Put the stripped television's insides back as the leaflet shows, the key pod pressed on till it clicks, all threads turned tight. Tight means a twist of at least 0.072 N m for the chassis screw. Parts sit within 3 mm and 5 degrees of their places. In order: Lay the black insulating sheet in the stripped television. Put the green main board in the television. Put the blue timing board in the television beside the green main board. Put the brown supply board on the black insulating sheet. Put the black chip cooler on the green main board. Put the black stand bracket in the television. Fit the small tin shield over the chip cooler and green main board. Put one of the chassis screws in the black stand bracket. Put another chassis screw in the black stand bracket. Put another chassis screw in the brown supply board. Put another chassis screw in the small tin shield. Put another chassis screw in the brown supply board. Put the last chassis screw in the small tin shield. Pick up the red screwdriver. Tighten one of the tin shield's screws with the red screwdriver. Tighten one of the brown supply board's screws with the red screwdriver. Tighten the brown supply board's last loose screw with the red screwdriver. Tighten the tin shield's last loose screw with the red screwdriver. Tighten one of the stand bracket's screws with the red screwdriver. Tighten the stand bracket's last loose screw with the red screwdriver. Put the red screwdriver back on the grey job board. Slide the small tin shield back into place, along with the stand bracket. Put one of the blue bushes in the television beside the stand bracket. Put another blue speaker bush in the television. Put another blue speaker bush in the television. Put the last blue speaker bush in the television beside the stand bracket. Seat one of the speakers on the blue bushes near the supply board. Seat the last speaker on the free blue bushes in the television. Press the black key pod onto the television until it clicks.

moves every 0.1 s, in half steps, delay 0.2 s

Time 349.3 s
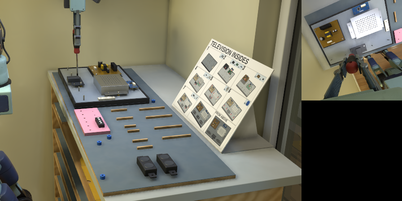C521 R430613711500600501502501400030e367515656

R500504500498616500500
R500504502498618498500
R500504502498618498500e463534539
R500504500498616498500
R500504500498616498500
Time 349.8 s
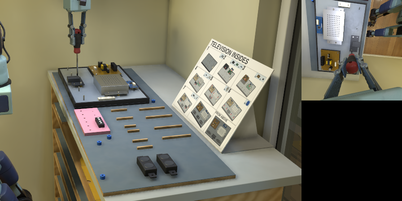C521 R430613711499600501411500454030e359522665

R500504500498612498500
R500504502498570498500
hold
hold
R502504498500500500500
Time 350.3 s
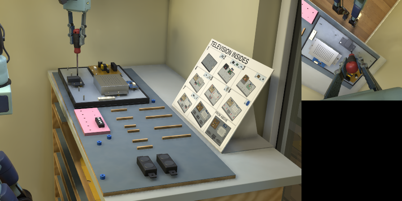C521 R430613711500600501407499537030e354528671

hold
R500504500
hold
hold
hold
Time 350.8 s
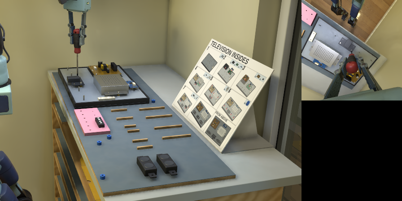C521 R430613711499600501407499537030e354528671

R500496500500490500500
R500488500500476500500
R498488500500456500500e505486488
R498494498500438500500
R500500500500418500500
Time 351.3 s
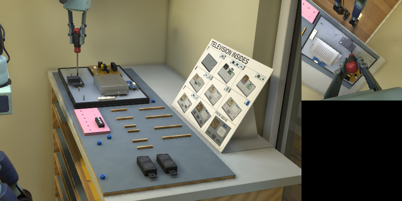C521 R430612711499600501403499524030e355526669

R500500498500400500500
R500500500502394500500
R500500500502394500500e526476468
R500498500500394500500
R500498500500394500500
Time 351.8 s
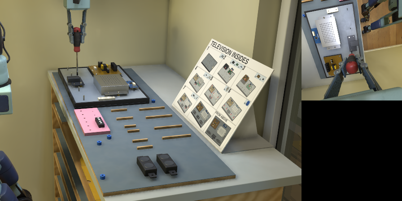C521 R430611711500600500418500442030e361519661

R500500498502394500500
R500500498502394500500e522484476
R500498500500396500500
R500500500500396500500
R502500500500394500500
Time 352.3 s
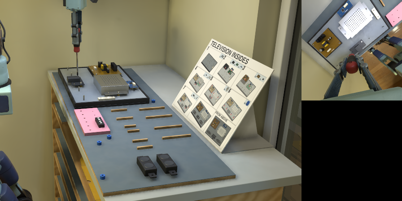C521 R430611711500600501506501400030e368514654

R502500498500394500500
R500500500500394500500e515494487
R500500500500394500500
R500500500500394500500
R502498500500394500500
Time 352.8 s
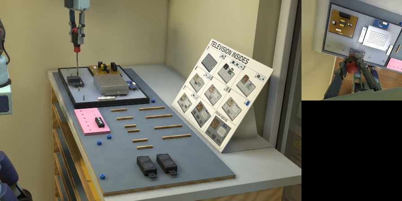C521 R430612711500600500588500452030e374512650

R500500502500394500500
R500500502502396500500e512498493
R500500500502394500500
R500500500500394500500
R502500500500394500500
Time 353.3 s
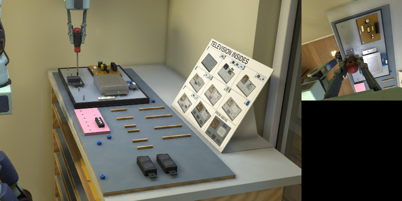C521 R430612711500600501587499549030e378511646

R500500502500400500500
R500498500500440500500
R500498500500480500500
hold
R500500500500500500500
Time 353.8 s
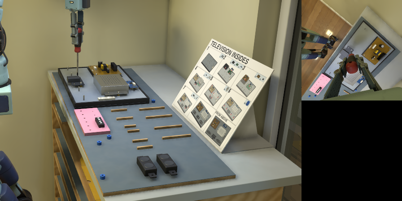C521 R431612711500600501528499596030e381510645

hold
R498504500
R498508500
R498508500
R500506500500506500500
R500504500500548500500e489502509
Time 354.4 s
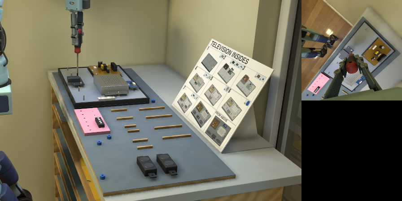C521 R430613711500600501528499596030e381511645

R500504500500592500500
R500504500500612500500
R500504500500616500500
R500504500500616500500e481504513
R500504500500616500500
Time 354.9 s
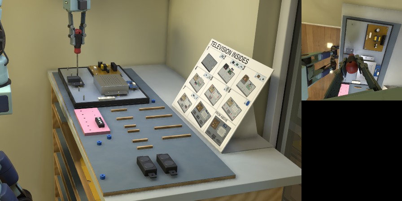C521 R430613711500600501588500548030e378511647

R500504500500616500500
R500504500500616500500
R500504500500616500500e477508518
R498504500500616500500
R498504500500614498500
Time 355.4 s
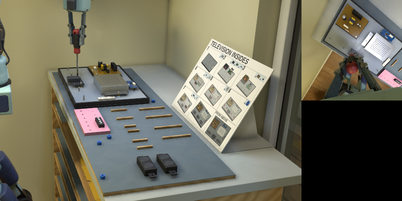C521 R430613711500600501583501444030e373512651

R500504500500616500500e473512522
R500504500500618500500
R500504502498616500500
R500504500498616498500
R500504500498616498500e466522530
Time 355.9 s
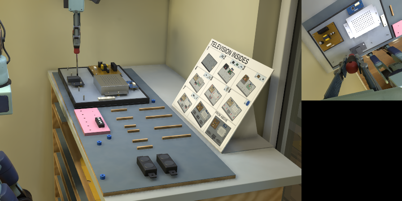C521 R430613711500600501488500401030e367516657

R500504500498618498500
R500504500498618500500
R500504500498616500500e465532539
R500504500498614498500
R498504502498616498500
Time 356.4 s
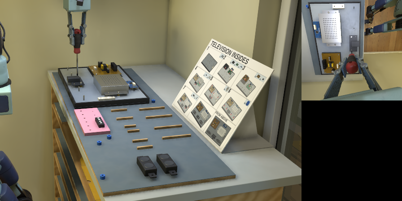C521 R430613711499600501403499476030e359522665

R500504500498608500500
R500504500498568500500e482528527
hold
hold
R500504500500502500500
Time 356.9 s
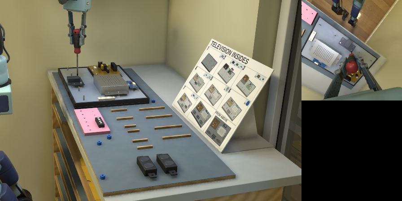C521 R430613711500600501407500536030e353529672

hold
R500502500500498500500
R500496500500488500500
R500488500500476500500
R500488498500458500500
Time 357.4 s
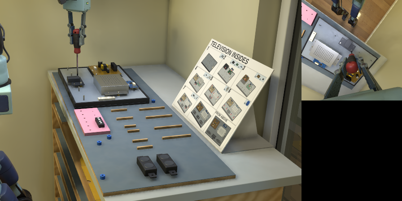C521 R430613711500600500406500533030e353528671

R500496498500438500500
R500500500500418500500
R500500500500402500500e522474472
R500498500502396500500
R500498500502396500500
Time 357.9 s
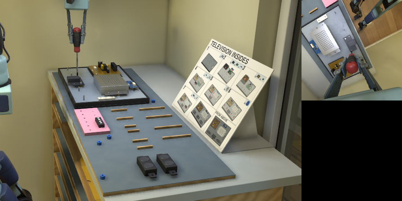C521 R430612711500600500405500468030e358522665

R500500498500396500500
R500500498500394500500e526482474
R500500500500394500500
R500500500500396500500
R500498500500396500500
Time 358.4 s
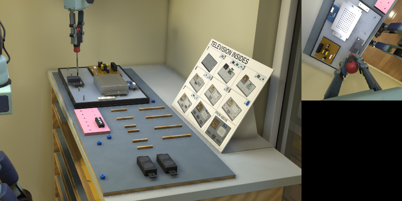C521 R430612711500600500476500403030e365516657

R500498500502392500500e523488480
R500500500502394500500
R500500500500394500500
R502500498500396500500
R502500500500394500500
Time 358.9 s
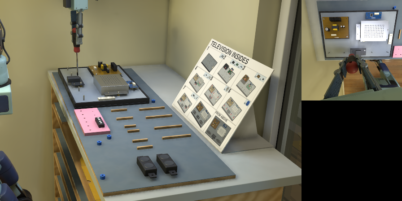C521 R430612711501600501569500428030e372512651

R500500500500394500500e513496491
R500500500500394500500
R500500500500394500500
R502498500500396500500
R500498502500396500500
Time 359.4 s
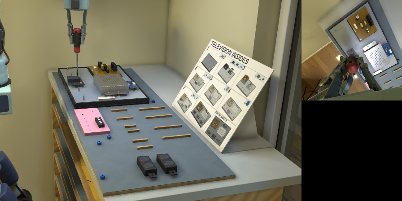C521 R430612711500600501598500521030e377511648

R500500502500394500500e510498493
R500500502502394500500
R500500502502402500500
R500500498500440500500
hold
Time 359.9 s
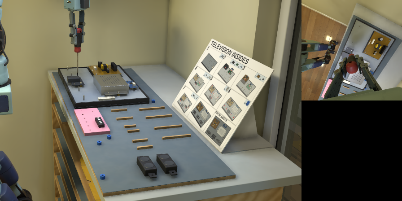C521 R431612711500600501537499593030e381510645

R500500500500498500500
R500498500500500500500
R500500500
R500504502
R500508502
R502508500
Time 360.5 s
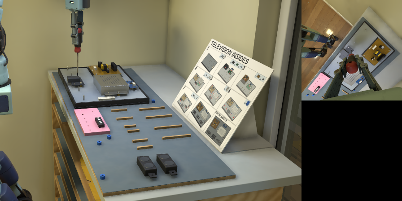C521 R431612711500600501528499596030e381510645

R500506498500508500500
R500504500500548498500
R500504500500592498500e483504511
R500504500500610500500
R500504500500616500500
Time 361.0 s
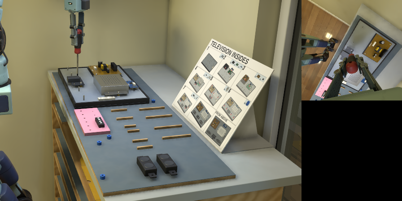C521 R431613711500600501568500573030e380511647

R500504500500616500500
R500504500500618500500e481504513
R500504500500616498500
R498504500500616498500
R500504500500616498500e477508516
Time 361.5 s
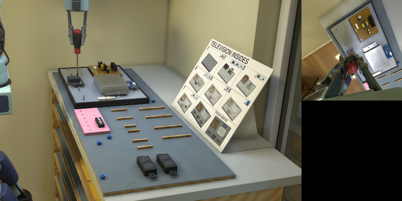C521 R430613711500600501599500484030e375512650

R500504500500618500500
R500504500500616500500
R500504500500614498500e471510522
R498504500500616498500
R498504502498618498500
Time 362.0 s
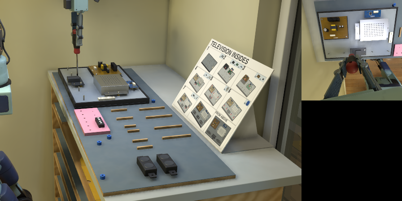C521 R430613711500600501532501405030e369514654

R500504502498616500500e468522530
R500506500500616500500
R500504500500614498500
R500504500498616498500e465530537
R500504502498618500500
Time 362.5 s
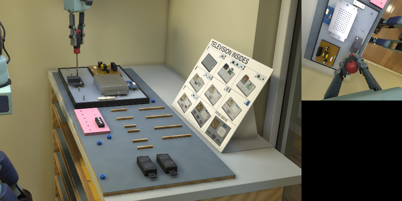C521 R430613711500600501430500428030e362519661

R500504502498618498500
R498504500498616498500
R500504500498608498500e469540538
R500504500498568498500
hold
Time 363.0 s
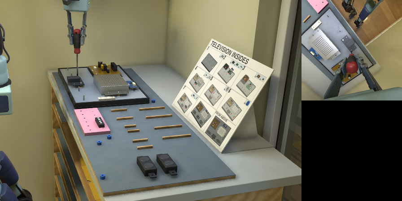C521 R430613711499600501404499527030e354528671

R500504500500504500500
hold
R500504500500498500500
R498496500500490498500
R500490500500476498500
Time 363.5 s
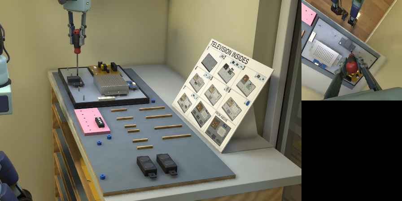C521 R430613711499600501407499536030e353529672

R500488500500456500500
R500494498500438500500
R500500500500418500500e518476477
R498500500500402500500
R500500500500396500500
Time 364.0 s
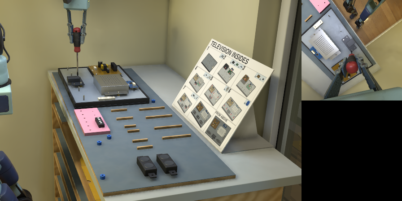C521 R430612711500600500401500488030e356524667

R500498498500394500500
R500498498500394500500e526476470
R500500500502396500500
R500502500502396500500
R502500500500394500500e526484476
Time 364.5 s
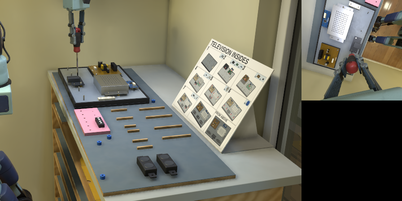C521 R430612711500600500456500410030e363517659

R500498500500394500500
R500498500500392500500
R500500498500396500500e521492484
R500500500500396500500
R500500502500394500500
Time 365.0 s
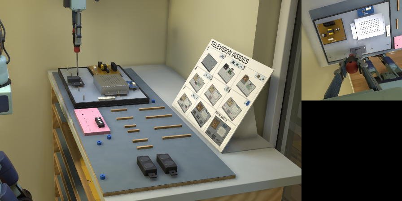C521 R430612711501600501553500415030e370513652

R502500500500394500500
R502500500500394502500e515496491
R500500500500394500500
R500500500500394500500
R500498500500394500500
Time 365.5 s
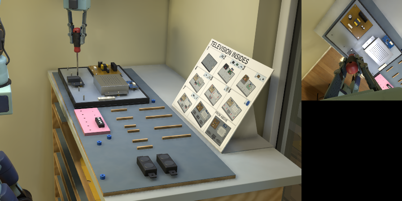C521 R430612711500600501600500500030e376512649

R502498500502394500500
R500500502502394500500e510498493
R500500500500392500500
R498500502500402500500
R500500500500440500500
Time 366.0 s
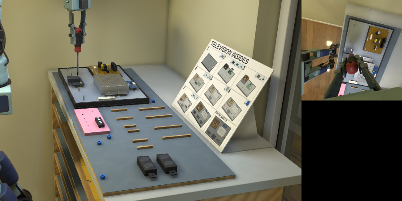C521 R430612711500600501552500585030e379511646

hold
hold
R500498500500500500500
hold
R500500500
R500504502
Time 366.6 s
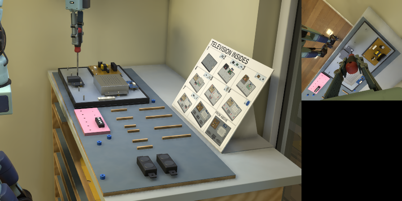C521 R431612711500600500528500596030e381511646

R500508502
R500508502
R500508500500508500500
R502504500500548498500
R502502498500592498500
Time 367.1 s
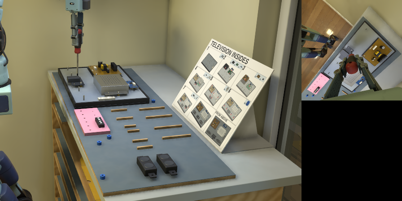C521 R431614711499600500530500595030e381511647

R502502498500610498500e481502509
R500502500500612498500
R500502500500616498500
R500502500500614498500
R500502500500614500500e479506516
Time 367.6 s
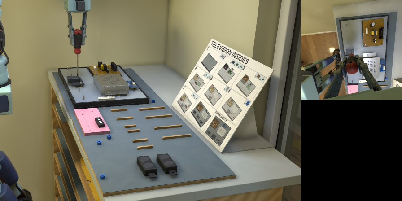C521 R430614711500600501596500527030e377512649

R500502500500616500500
R498502500500614498500
R500502498500616498500e475508518
R500502500500614500500
R500502500498614500500
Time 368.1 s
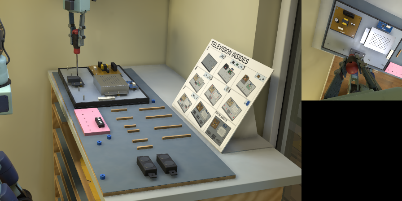C521 R430614711500600501568501427030e371513652

R498502500498614500500
R498502500498614500500e468518528
R498502500498614500500
R498502502498616500500
R498502500498614500500e466528534
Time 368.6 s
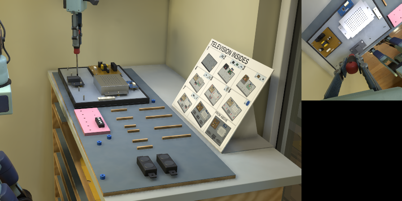C521 R430614711500600501466501406030e364517659

R500502500498614500500
R498502502498614500500
R500502502498616500500
R500502500500616500500e467540540
R500502500500608500500
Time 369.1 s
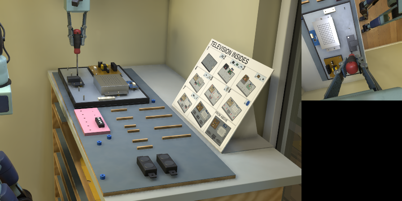C521 R430614711500600500401500487030e356525668

R498502502498564498500
R498502502498520498500
R500502500
hold
R502500500
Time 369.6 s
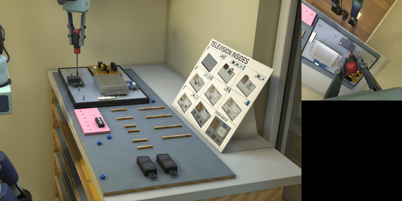C521 R430614711500600500407500537030e352530673

R500494500500490500500
R500488500500476500500
R500490498500456500500
R500496500500438500500
R500500500502416500500
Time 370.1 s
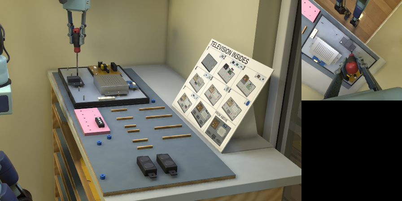C521 R430612711500600500402500519030e353528671

R500500500502402500500
R500498498500396500500e526472470
R500498500500394500500
R500500500500394500500
R502500498500396500500e528478472
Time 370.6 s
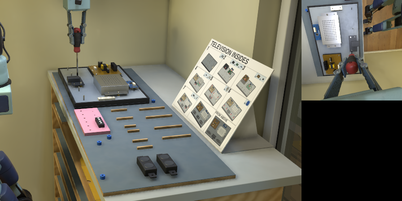C521 R430612711500600500425500434030e360520662

R500500498502396500500
R500500500502394500500
R500498500500394500500e525488478
R500498500500396500500
R500500500500394500500
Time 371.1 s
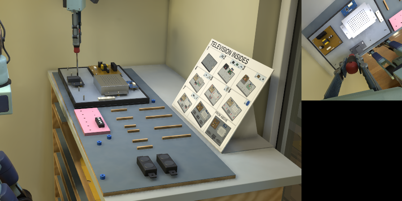C521 R430612711500600501516501401030e368514655

R502500498500396500500
R502500500500394500500e517494489
R500500500500394500500
R500500502500394500500
R502498500500396500500
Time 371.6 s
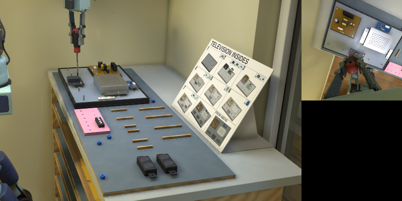C521 R430613711500600501592500461030e374512650

R502498500500396500500
R500500500500394500500e512496493
R500500502502392500500
R498500502502394500500
R500500500500396500500
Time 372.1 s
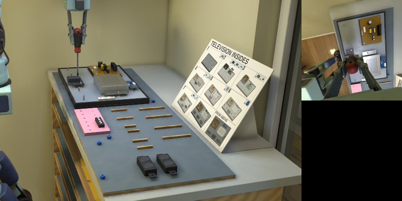C521 R430613711500600501582499557030e378511647

R500500500500400500500
R500500500500438500500
R500500500500480500500
hold
R500498500500500500500
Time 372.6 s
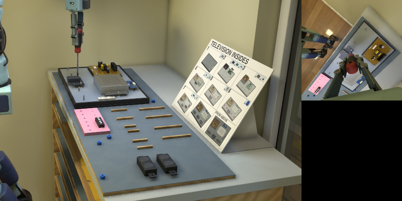C521 R431613711500600501528499596030e381510646

R500500500
R500504500e494502506
R500508500
R500508500
R502506498500508500500
R500504498500548500500
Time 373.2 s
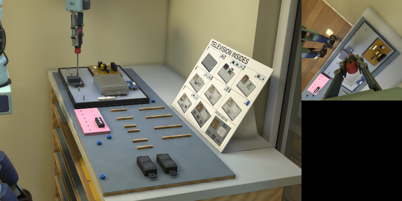C521 R430614711500600501528499596030e380511647

R500504498500592498500
R500504500498612498500
R502506500498616500500e481506517
R502506500498616500500
R500506500498616498500
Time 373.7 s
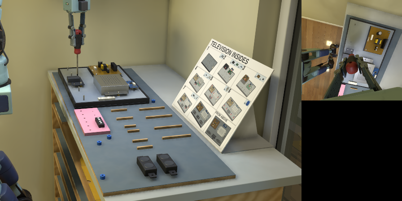C521 R430614711500600501582500557030e378511648

R498506498498616498500
R500506498500616500500e477508516
R500506498500616500500
R498506500498618500500
R498506500498616498500
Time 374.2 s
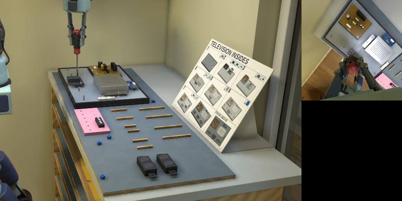C521 R430614710500600502588501453030e373513652

R500506500498616500500e472514526
R500506500498616500500
R498506500498616500500
R498506500498616498500e464522533
R500506500498618500500
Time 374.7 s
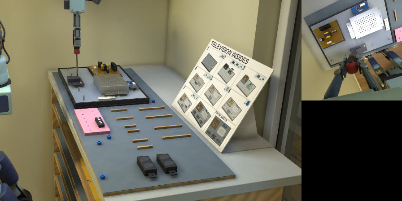C521 R430614711500600501500501400030e366516657

R500506502498616500500
R500506502498618500500e463534539
R498506500498616498500
R498506502498616498500
R500506500498616500500
